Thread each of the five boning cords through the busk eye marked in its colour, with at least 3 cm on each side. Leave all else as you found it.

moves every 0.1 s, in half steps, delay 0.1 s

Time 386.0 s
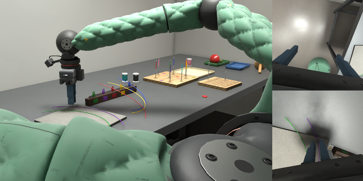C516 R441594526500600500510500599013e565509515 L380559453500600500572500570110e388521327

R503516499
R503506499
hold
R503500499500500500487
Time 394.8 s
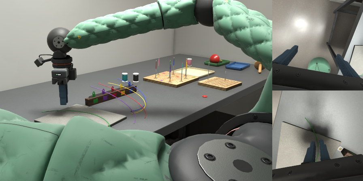C516 R436590515500600500500500600013e560506512 L380559453500600500572500570110e388521327

L504496500
R503496499
hold
hold
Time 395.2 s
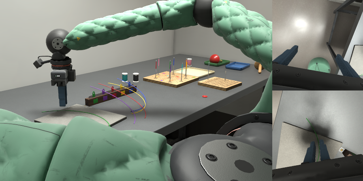C516 R436590514500600500500500600013e560506512 L380559453500600500572500570110e388521327

L503496499
R505496503
hold
hold
hold
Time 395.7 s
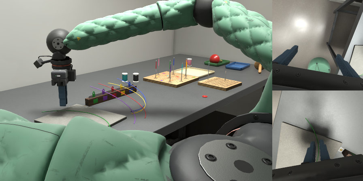C516 R436590515500600500500500600013e561506512 L380559453500600500572500569110e388521327

R503508499
R504518500500502500500
R504522500
R503520499
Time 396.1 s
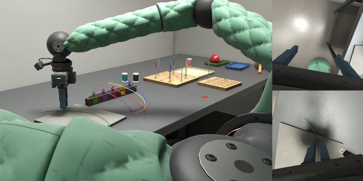C516 R436593515500600500501500600013e560508512 L380559453500600500572500570110e388521327

R503514499
R503508499
hold
R504500498500500500487
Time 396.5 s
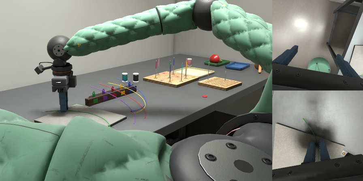C516 R436596515500600500501500600013e560509512 L380559453500600500572500570110e388521327

hold
R503498499
hold
hold
hold
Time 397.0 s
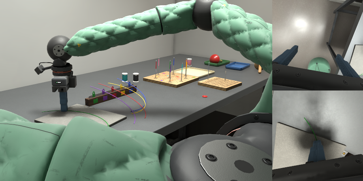C516 R436596515500600500501500600000e560509512 L380559453500600500572500570110e388521327

R503476499
R504454498
R505440496499500502500
R508446495
R507464497
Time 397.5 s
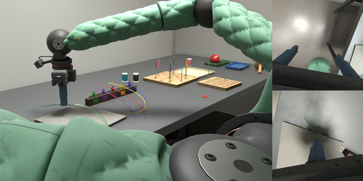C516 R437586514500600500501500600000e562505512 L380559453500600500572500570110e388521327

hold
R503498499
hold
hold
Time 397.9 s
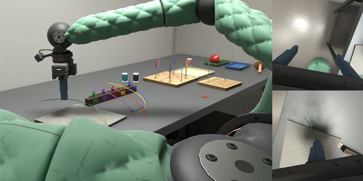C516 R437585514500600500501500600000e562504512 L380559453500600500572500570110e388521327

hold
hold
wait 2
R518498504
R536498510500502500500e515504507
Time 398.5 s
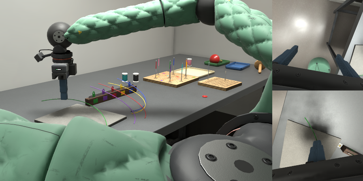C516 R438585514500600500501500600000e563504512 L380559453500600500572500569110e388521327

R560496521500514500500 L504496500
R574496525500526500500
R582498527500532500500
R584500528500536500500
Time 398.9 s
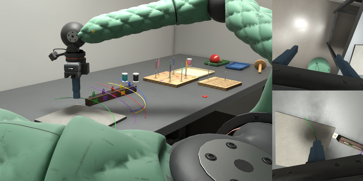C516 R451585519500600500516500599000e576502515 L380559453500600500572500570110e388521327

R585498529500538500500e561498512
R585498529500538500500
R585498529500536500500
R584498531500536500500
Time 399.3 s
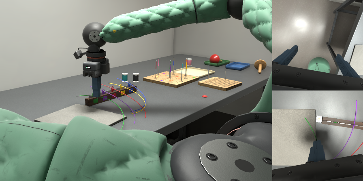C516 R470585526499600500544500590000e593500517 L380559453500600500572500570110e388521327

R578502534498528499500
R565502536498520499500e539510505
R530506528501510498500
R497504520501504498500 L499498497
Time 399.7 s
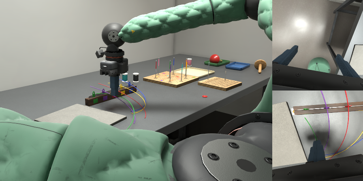C516 R480587533500600500555500583000e604501518 L380559453500600500572500570110e388521327

R484502507
hold
hold
R504496498
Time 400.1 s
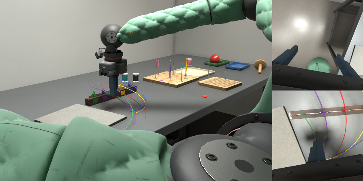C516 R479587533500600500555500583000e602501518 L380559453500600500572500569110e388521328

L502496497
hold
R498498499
hold
